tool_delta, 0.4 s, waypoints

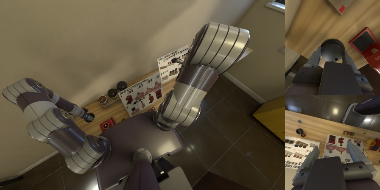R 249 536 374, 0 100 0, -56 0 -83, 94. L -461 807 201, -1 100 1, 91 1 -42, 69. Base. Camera 935, 0 89 46, 100 0 0

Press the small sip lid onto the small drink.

R500500500500500500500 L659494444499500476496 B500500500
